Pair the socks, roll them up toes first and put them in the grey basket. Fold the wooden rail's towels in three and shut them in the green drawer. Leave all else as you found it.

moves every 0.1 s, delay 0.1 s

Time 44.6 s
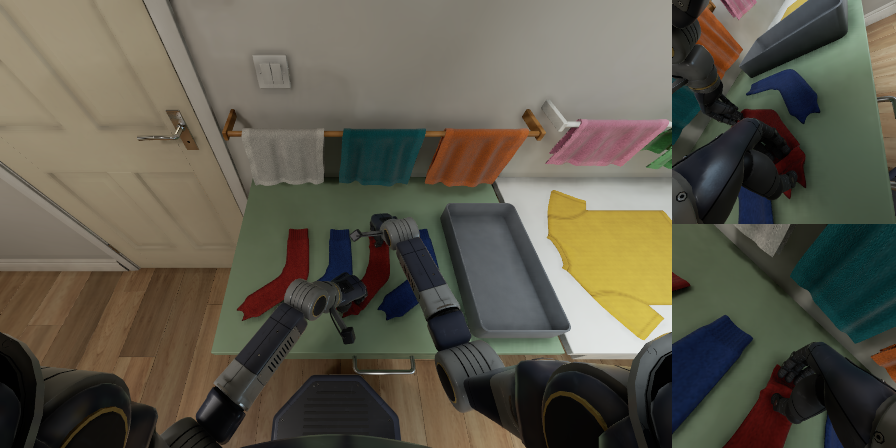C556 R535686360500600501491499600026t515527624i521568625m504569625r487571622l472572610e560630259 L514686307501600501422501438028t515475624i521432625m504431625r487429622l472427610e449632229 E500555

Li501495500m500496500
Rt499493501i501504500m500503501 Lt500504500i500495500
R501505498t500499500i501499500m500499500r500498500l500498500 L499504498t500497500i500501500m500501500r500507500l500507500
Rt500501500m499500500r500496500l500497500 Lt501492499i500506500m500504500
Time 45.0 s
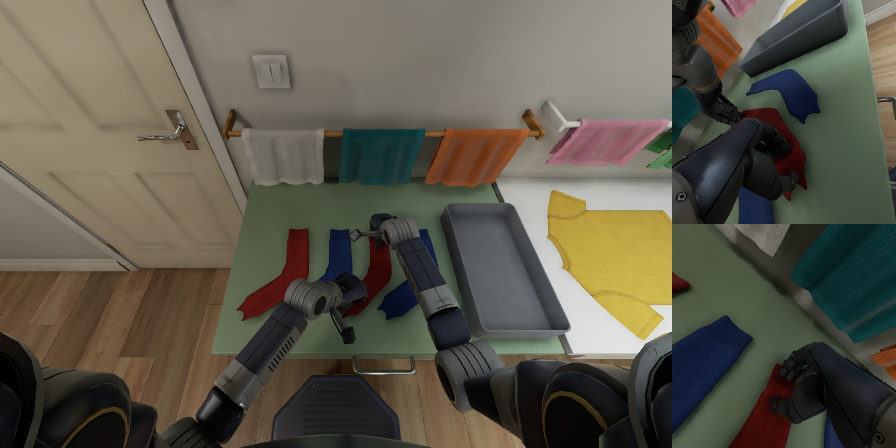C556 R535685360500600500491500600033t515523625i521571626m504571625r487571622l472573610e560630259 L514686307501600500422501438032t515476624i521429625m504429625r487429622l472427610e449632229 E500555

Rt500507499i500496500m500499500r500494500l500494500 Lt501484496i500510498m500506499
R500504497t501512498i499494499m500498500 Lt502479494i499512497m500506499
Rt501514497i499494498m500497499 L499504498t501488496i499507498r500502500l500502500
Rt500509498r500498500l500498500 Lt500500501i500502500m500501500r500502500l500502500
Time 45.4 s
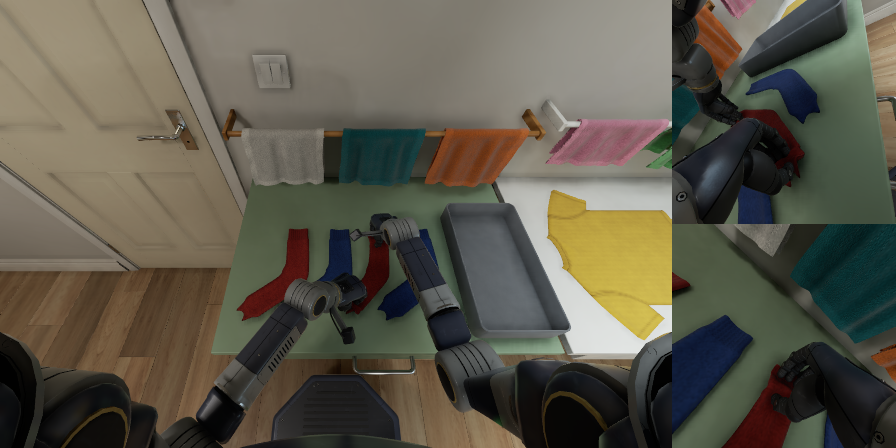C556 R535686360500600500491500600020t516532623i521565625m504568625r487565622l472567610e560630259 L514686307501600500422501438004t517457619i520439623m504436623r487436622l472434610e449632229 E500555

Rt500503500i500499500m500499500r500498500 L499504497t499507503i500499501m500499501r500503500l500503500
Rt499498501i500501501 Lt499508503
Rt499497501l500499500 Lt499506502i500498501r500502500l500502500
Rr500498500l500498500 L499505498t500505501r500502500
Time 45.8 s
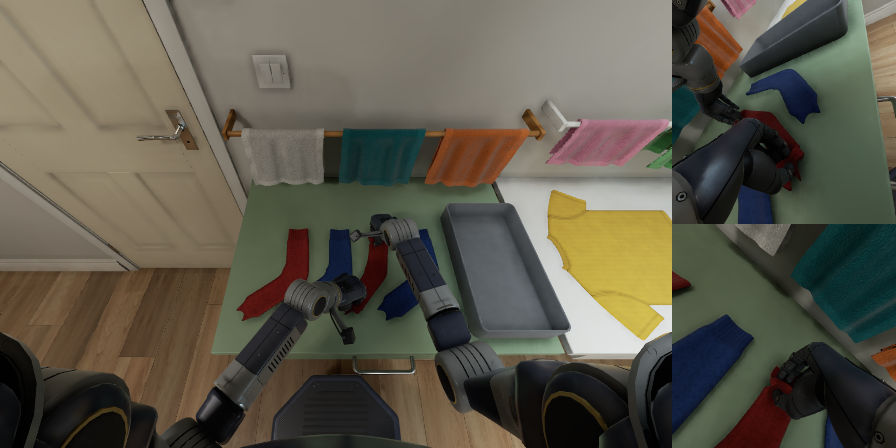C556 R535686359500600500491500600017t516533623i520564625m504567624r487563622l472565610e560630259 L514686307501600501422501438011t516464622i520439624m504436624r487439622l472437610e449632229 E500555

Rm500500501r500499500 Lt500505501i501498501r500501500
Rt499497501r500501500l500501500 Lt500506501i501497501m500499501r500498500l500498500
Ri500502501m500501501r501500500l501500500 L499505497t500504501i500496501m500498501r500499500l501499500
Rt500505499i500498500m500499500r500499500 Lt500498500i500499501m500499501
Rt501513496i500494498m500497499 Lt501491498i500502499m500501500
Rt501516495i500492498 Lt501488497i500504499m500502500
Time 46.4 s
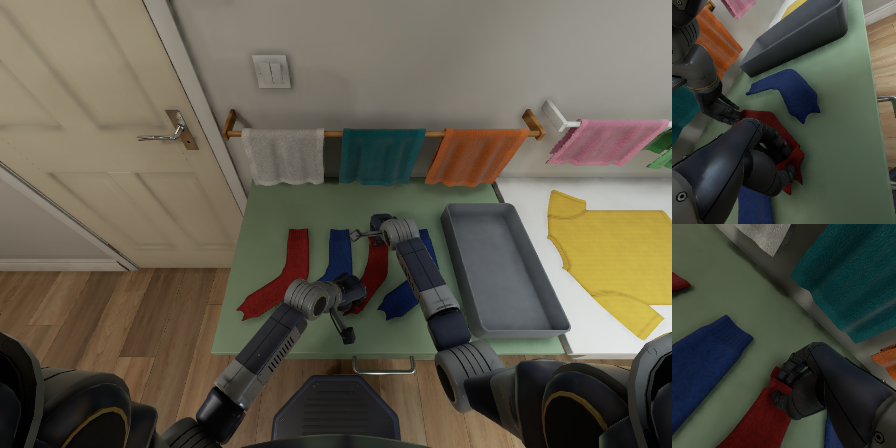C556 R535686359500600500491500600013t516536623i520562624m504565624r487562622l473564610e560630259 L514686307501600501422501438011t516464622i521438624m504436624r487439622l473437610e449632229 E500555

Rt502520492i500490497m500495499r500499500l500499500 Lt502482494i500508498m500504499l500501500
Rt501516493i500492497m500496499 L499504497t502484493i500510497m500504499r500501500
Rt501512495r500498500l500498500 Lt501488495m500504499r500502500l500502500
R501503498t501510496i500492498m500498500 Lt501491497i499508498m500503500l500502500
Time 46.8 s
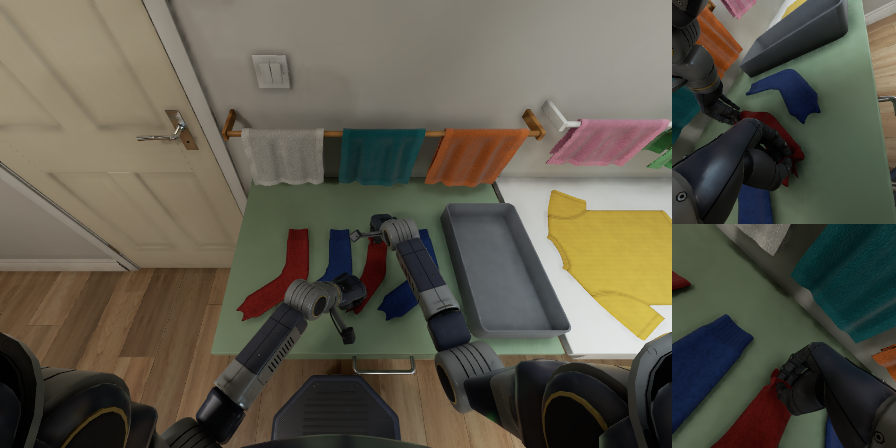C556 R535686359500600500491500600000t516545620i521559623m504561623r487561622l473563610e560630258 L514686307501600501422501438000t517454620i521440624m505440623r487440622l473438610e449632228 E500555

Rt502515493i500489496m500496499r500498500l500498500 L499505497t501487494i499511497m500504499r500502500
Ri499488496 Lr500502500l500502500
Rt502520490i499485495m500495499r500499500l500498500 Lt503480490i500515495m500506498r500502500l500502500
Rt502521489r500499500 Lt503479489i500516494
R500504499t503522488i499484494m501495498r500498500 Lt503478488i499517494m500506498r500502500l500502500
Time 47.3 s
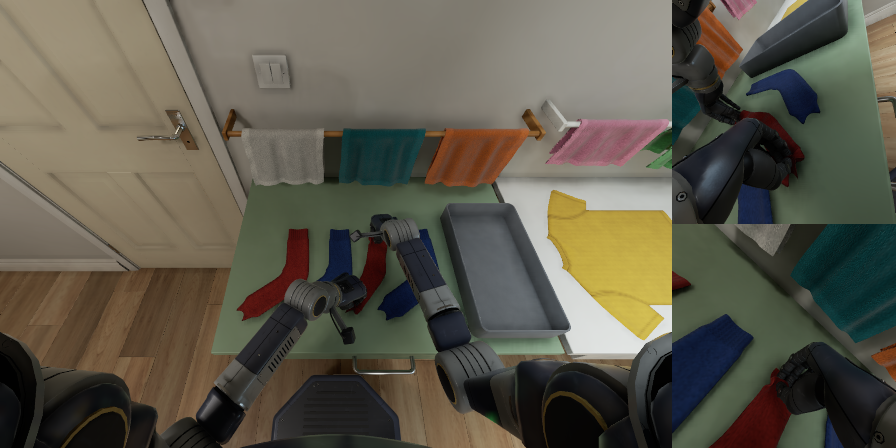C556 R535686360500600501491499600000t517546620i521559624m504559623r487559622l473560610e560630259 L514686307501600501422502438000t517454620i521440624m504442623r488442622l473441610e449632229 E500555

Rt503523487i499483493m501495498r500498500l500498500 Lt502478488
R500504498r500498500 L499505497t502477487i499518493m500505498
Lm500505498r500501500l500501500
R501503498m500495498 Li500519493m500506498r500501500l500501500
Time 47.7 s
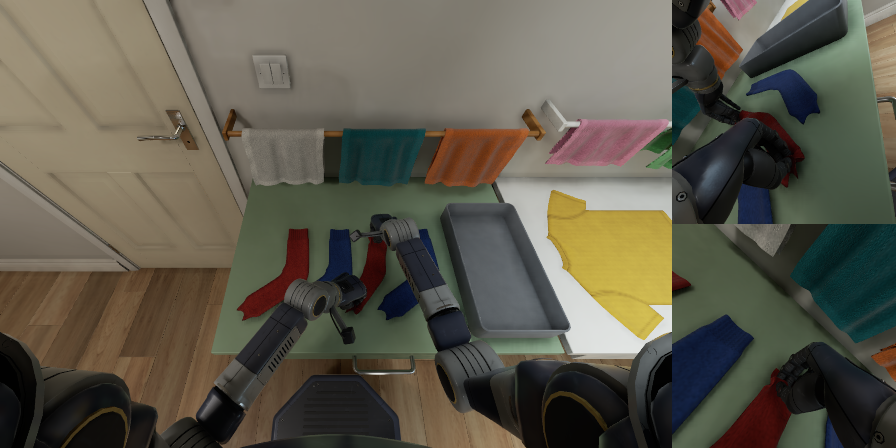C556 R535686360500600501491499600000t516546620i521559624m504558623r487556622l472558610e560630259 L514686308501600501422502438000t517454621i521440625m504444623r488444622l472442610e449632229 E500555

Ri499482493 L499505497t503477487
Li498519493r500501500l500501500
Rt503524487 Lt502476487m501505498r500502500l500501500
Rm500495498r500499500l500499500
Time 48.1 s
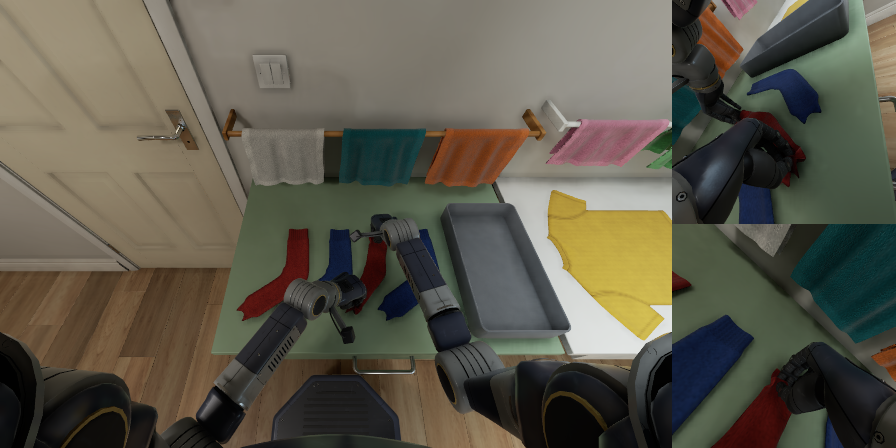C556 R535686359500600501491499600000t516546620i519559625m504557623r487556622l473558610e560630258 L514686308502600501422502438000t517453621i523441625m504445623r488445622l472443610e449632229 E500555

Li498519492l500501500
Ri501481493 L499505497t502475486i498520492m500506498
R501503499
Rm501494498 Ll500501500
Rt503525486i499481492r500499500l500499500 Lt502475486r500501500
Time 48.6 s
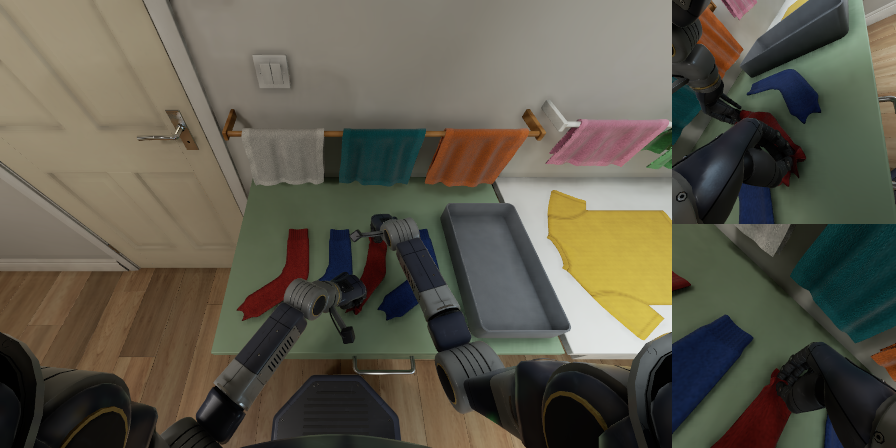C556 R535686360500600501491499600000t517546621i521559625m504556623r487555622l472557610e560630259 L514686308501600501422502438000t518453621i524441625m504446624r488447622l472445610e449632229 E500555

Li496520492
R500501495 L501502497
R500497491 L502498499i497521492m501506497l500501500
R500491488i498480492m500495498 L503493502i499522491r500501500
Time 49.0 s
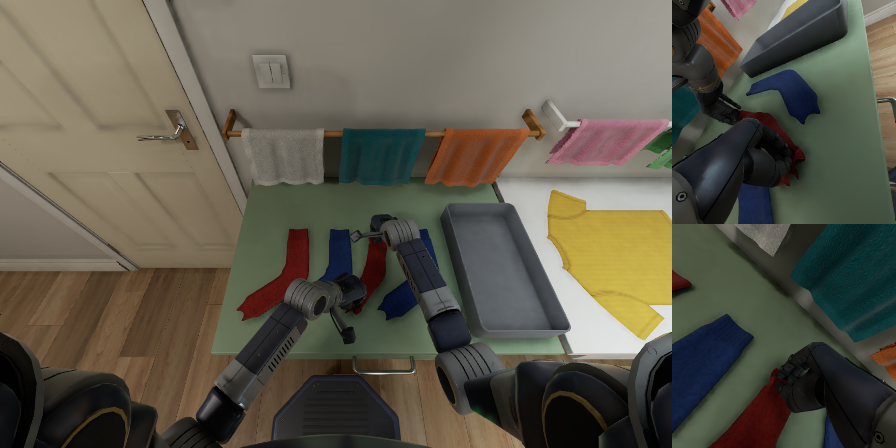C556 R535685358500600500491500600000t517547621i522559625m505556623r487554622l472556610e560630258 L515685307501600500422501438000t516453621i521440626m504446624r488448622l472445610e449632229 E500555

R499485486 L504487502500500501500t503474485
R498481486 L504482502500500501500m500507497
R498479487m500495498l500499500 L502479502500500501500i491517492r500501500l500501500
R497479491r500499500 L500479502t502478487i490515493
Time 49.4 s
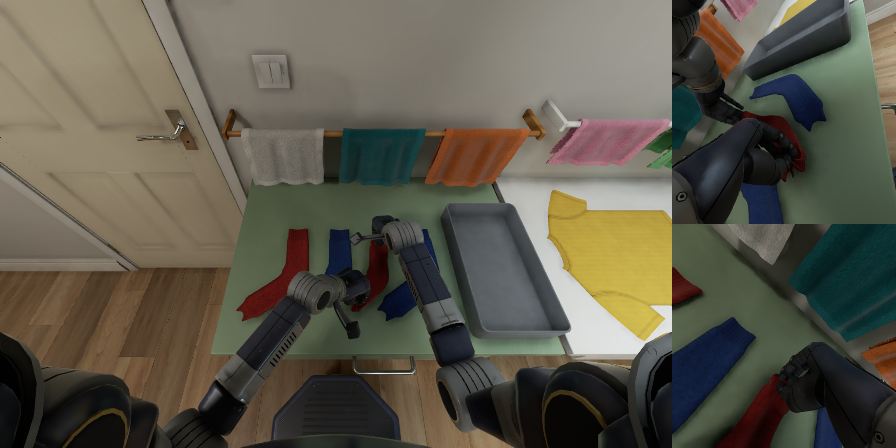C556 R535679353500600500491500600000t516547621i519559625m504555623r487554622l472556610e560631252 L516679308500600500422500438000t517449620i529446625m504446624r488448622l472446610e449632231 E500555

R496480496 L499480501i493517493
R494480499499500500500t504525486 L497479500i498520491
R492478499 L494479499i499520491
R490479499 L491479499
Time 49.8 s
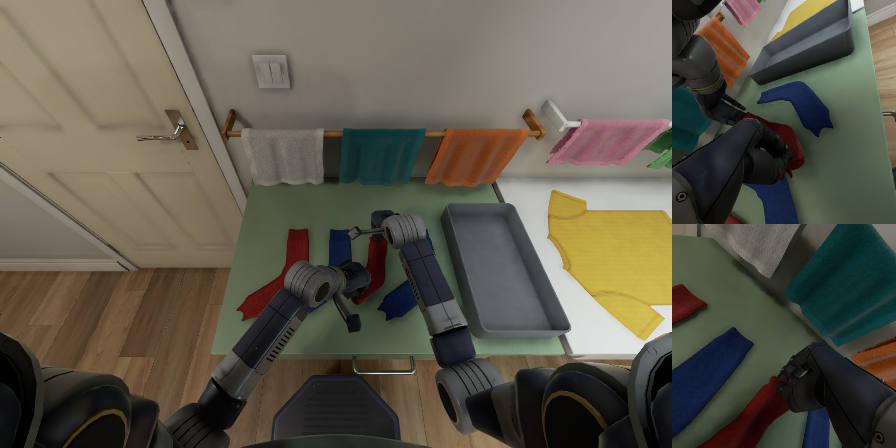C556 R532668351500600499491501600000t516547621i519560625m504555623r487553622l472555610e560631252 L515669309499600500422499438000t513447619i517442626m503446624r488449622l472447610e449632233 E500555

R490481499i501479491 L489481499t506480488
R491484499 L490484499
R493488500m501494498 L492488499
R496493500 L495493499
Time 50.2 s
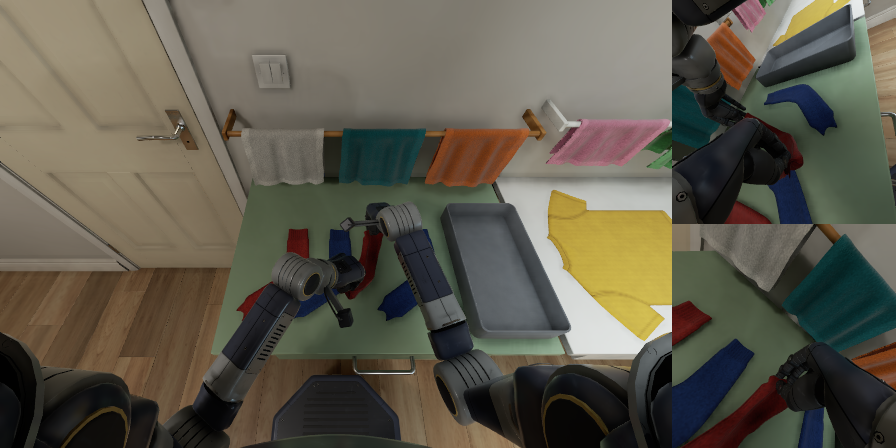C556 R528661351500600499491501600000t517548621i523559626m504555623r487553622l472555610e559630255 L511662309499600500422499438000t513447619i518442626m503445624r488449622l472447610e449632232 E500555

R498497499t502524486i496479491r500499500l500499500
L500500499500500501500
Ri498478491 L500500499
hold
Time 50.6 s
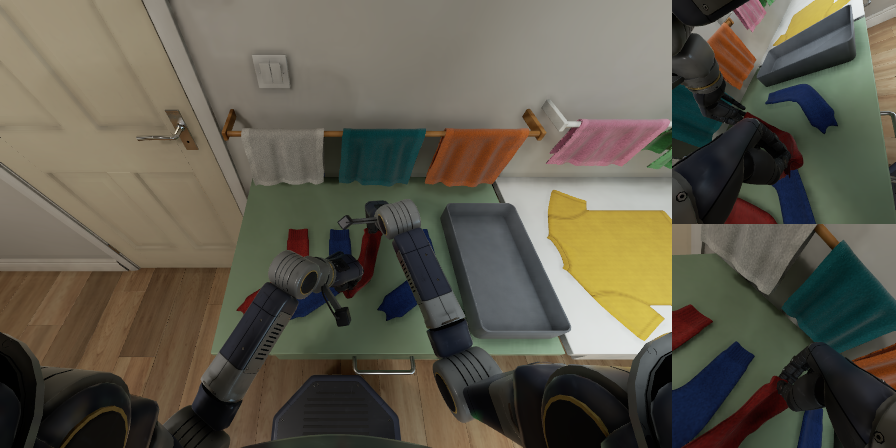C556 R528661351500600499491501600000t516548621i516561626m504555624r487552622l472554610e559630255 L510661309499600500422499438000t513447619i518442626m503445624r488449622l472447610e449632232 E500555

hold
hold
hold
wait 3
R495498499 L495498499
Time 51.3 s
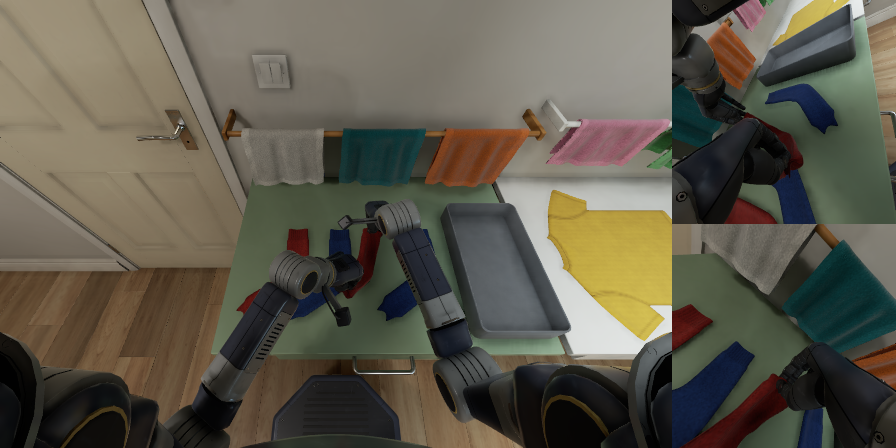C556 R528661351500600499491501600000t517549620i516561626m504554624r487552622l472554610e559630255 L510661309499600500422499438000t513447619i518442626m503445624r488449622l472447610e449632232 E500555

R490496499 L489496500500500499500
R484495499 L484494500
R480495499 L480494500
R477495499501499500500 L477495500
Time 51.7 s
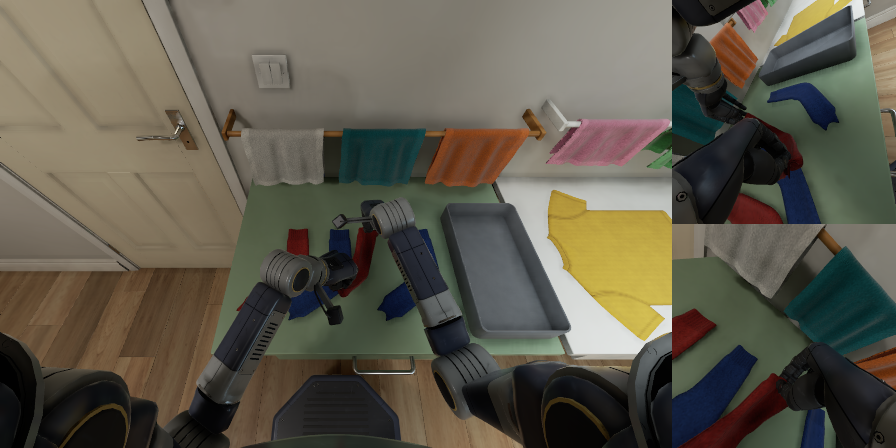C556 R524660351500600499491501600000t517549620i516561626m504554624r487552622l472554610e559630257 L506660309500600500422499438000t513447619i518442626m503445624r488449622l472447610e450632230 E500555

R475496499 L475496500500500499500
R474498499 L474498499
R474499499 L474499499
R474499499 L474500499
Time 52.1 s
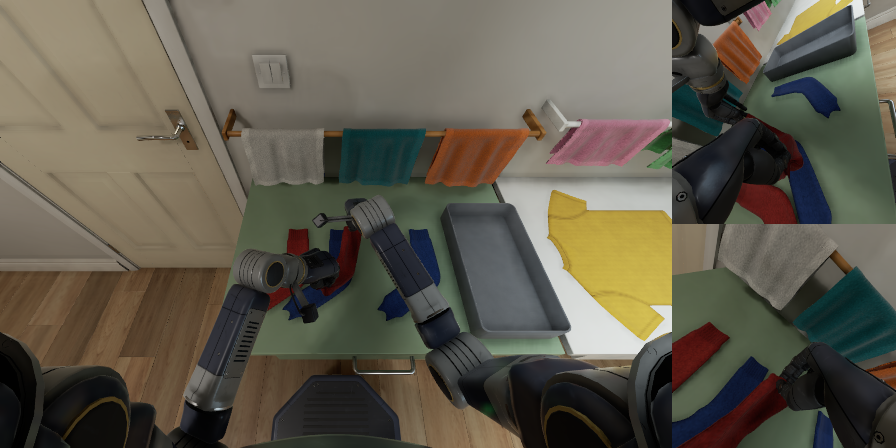C556 R513658351500600500490500600000t517549620i516561626m504554624r487552622l472554610e557629261 L495658309501600500422500438000t513447619i518442626m503445624r488449622l472447610e451631226 E500555

R474500499 L474501499
R474500499 L474501499
R474501499 L474501499
R474501499 L474501499
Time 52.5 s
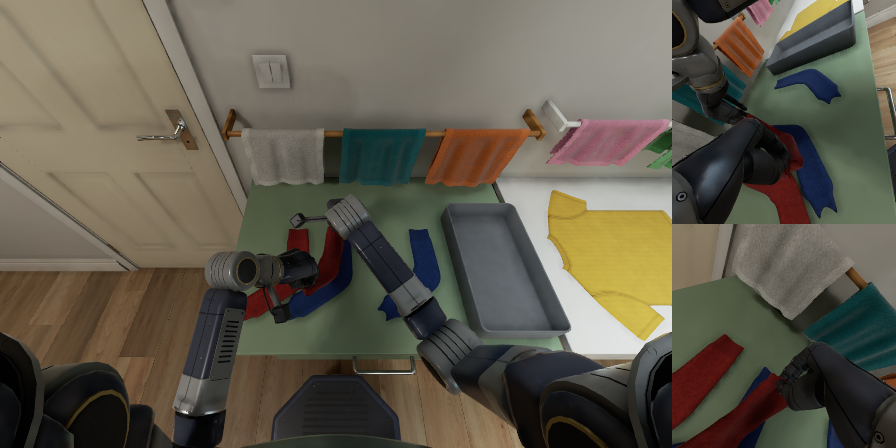C556 R500659351500600500490500600000t517549620i516561626m504554624r487552622l472554610e552627267 L482659309501600500422500438000t513447619i518442626m503445624r488449622l472447610e453631223 E500555

R475501499 L475501500
R477503499 L477503500500500501500
R478506499 L478506499
R479511499 L478511499
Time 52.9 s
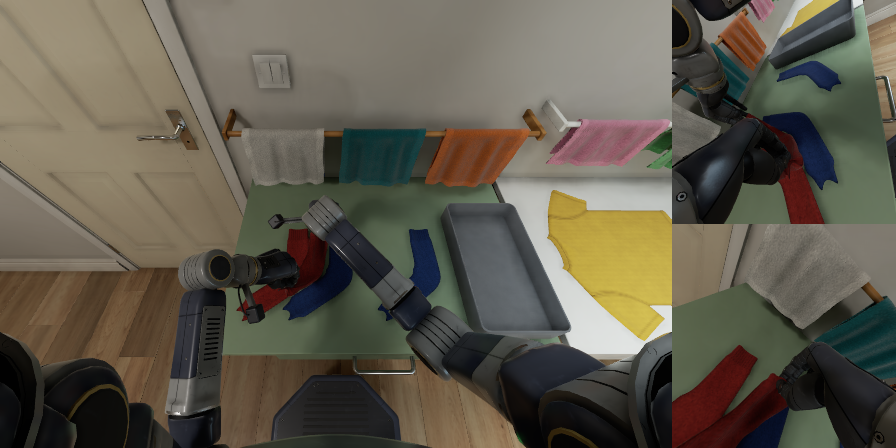C556 R489660351500600500490500600000t517549620i516561626m504554624r487552622l472554610e548624271 L471660309500600500422500438000t513447619i518442626m503445624r488449622l472447610e455631223 E500555

R479515499 L479515499
R480516499 L480517499
R482517499 L482517499
R483518499 L483518499
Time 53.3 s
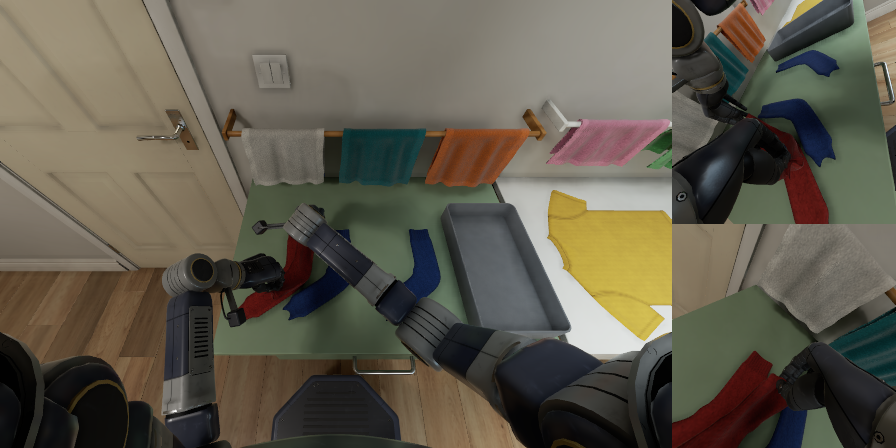C556 R481666350500600500490500600000t517549620i516561626m504554624r487552622l472554610e544622273 L463666309500600499422500438000t513447619i518442626m503445624r488449622l472447610e456631223 E500555

R484518499 L484519499
R486518498 L486519499
R489517498 L489518499
R493514499 L492514499
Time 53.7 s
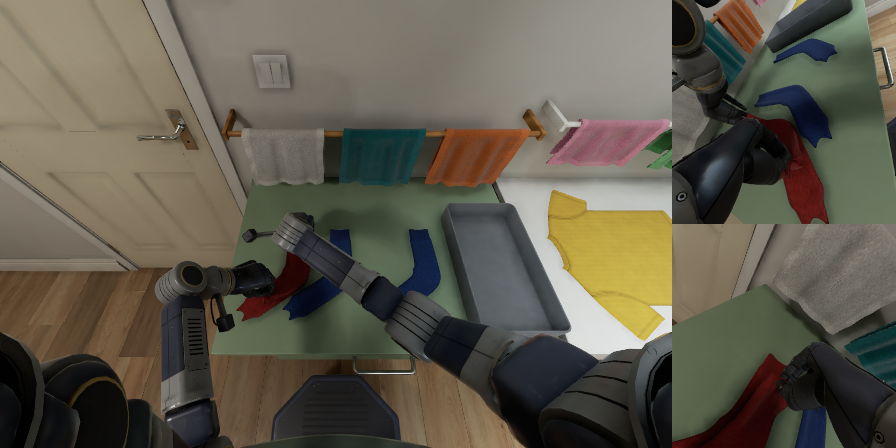C556 R474674350500600500490500599000t517549620i516561626m504554624r487552622l472554610e539620275 L456674309500600499422500438000t513447619i518442626m503445624r488449622l472447610e457631224 E500555

R496510500 L495510499
R498505499 L499505499
hold
L501499499
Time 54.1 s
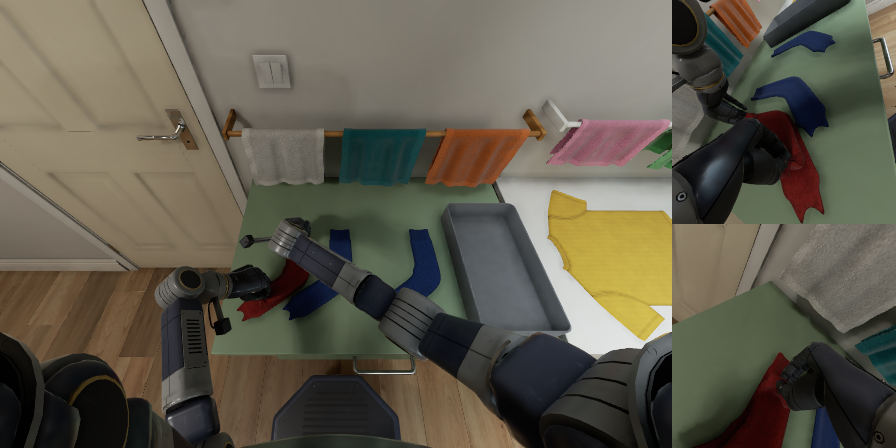C556 R471679350500600500490500599000t517549620i516561626m504554624r487552622l472554610e537619276 L453679309500600499422500438000t513447619i518442626m503445624r488449622l472447610e457631224 E500555

R501500499
hold
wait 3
L502500500
R501499499
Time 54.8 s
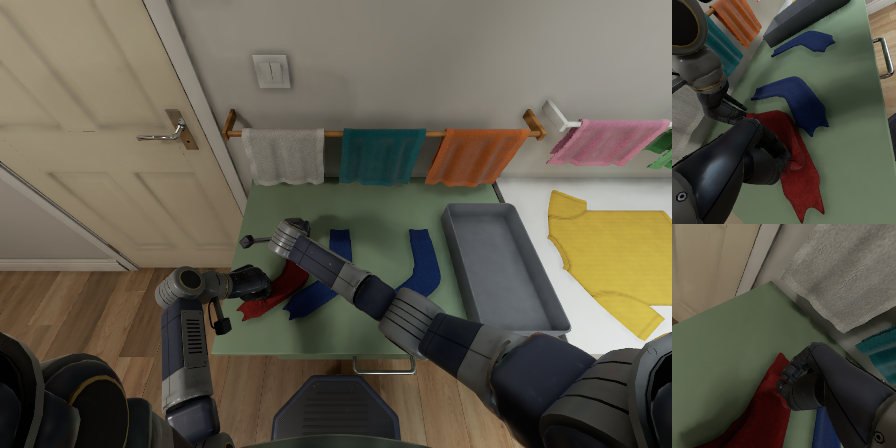C556 R471679350500600500490500599000t517549620i516561626m504554624r487552622l472554610e537619276 L453679309500600499422500438000t513447619i518442626m503445624r488449622l472447610e457631224 E500555

L501499499
hold
hold
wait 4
R501500499502500500500 L500500499499500501500
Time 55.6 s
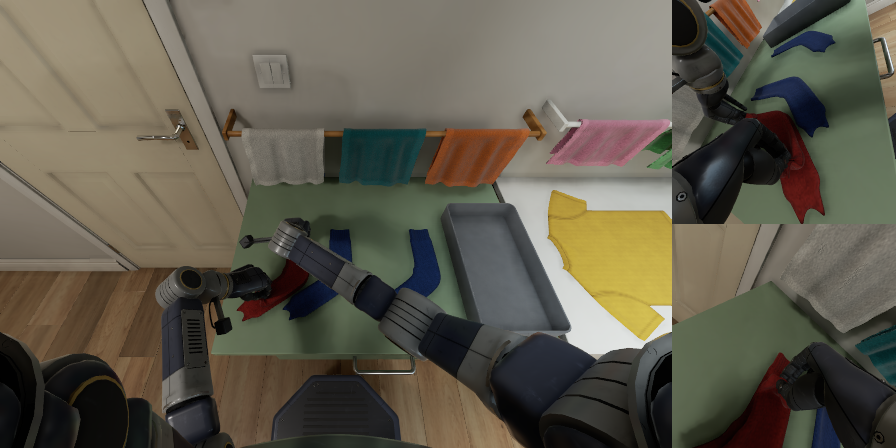C556 R471679350500600500490500599000t517549620i516561626m504554624r487552622l472554610e537619276 L453679309500600499422500438000t513447619i518442626m503445624r488449622l472447610e457631224 E500555

R501500500504500500500 L500501499498500503500
R501501500506500500500 L501502499497500504500
R501502500507500501500 L500502499496500505500
R500502501508500501500 L500502499495500507500
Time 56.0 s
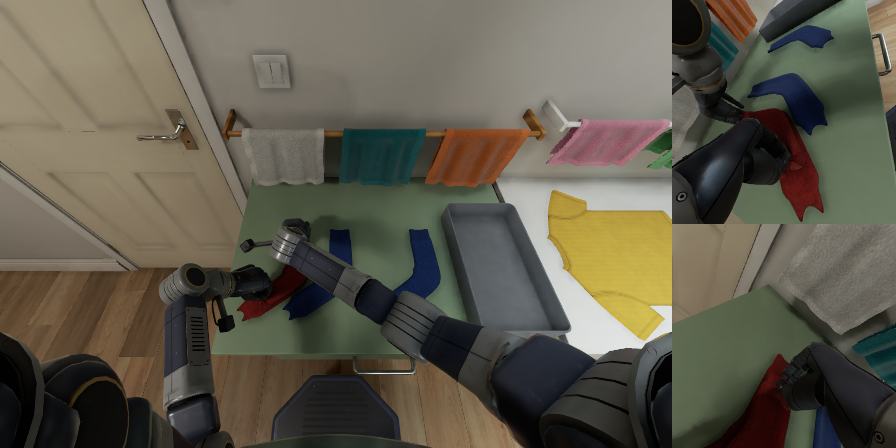C556 R471680351500600508490492599000t517549620i516561626m504554624r487552622l472554610e538620274 L453680308495600495422492438000t513447619i518442626m503445624r488449622l472447610e456631225 E500555

R500502501509501501500 L500502499495500507500
R500503500509500501500 L500502498495500507500
R501503500509500501500 L500503498495500507500
R501502501508500501500 L500503499495500507500
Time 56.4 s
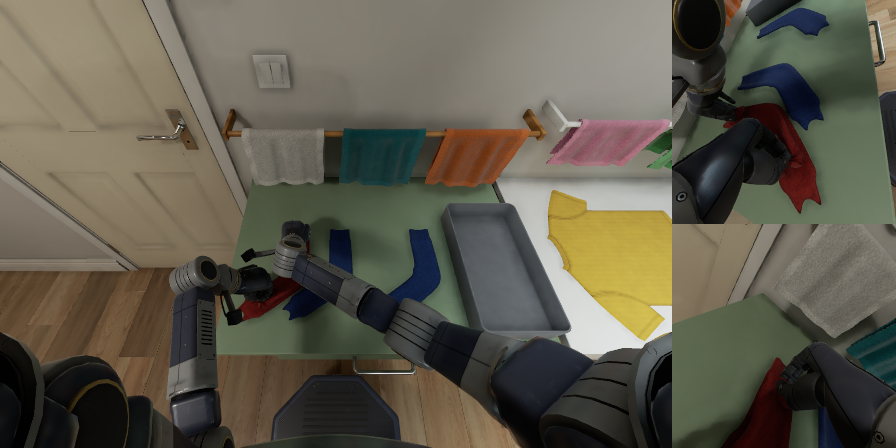C556 R471681352498598520490480598000t517549620i516561626m504554624r487552622l472554610e539622273 L452681308485598488423481439000t513447619i518442626m503445624r488449622l472447610e455632227 E500555

R500502501507500501500 L500502499496500506500
R500502500506500501500 L500501499497500505500
R500501499505500500500 L500501498498500503500
R500500499503500500500 L500501498499500502500
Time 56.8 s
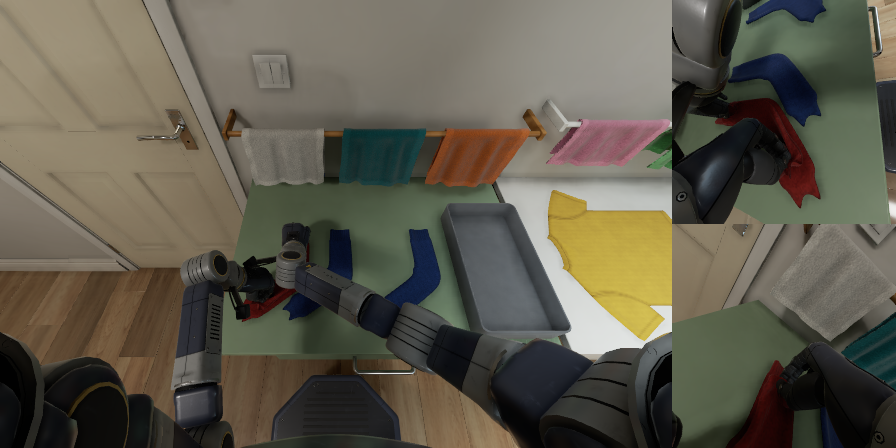C556 R471682353497596529491471595000t517549620i516561626m504554624r487552622l472554610e540623271 L452682308477596482425471440000t513447619i518442626m503445624r488449622l472447610e454632229 E500555

L500500499
hold
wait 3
R502499499
hold
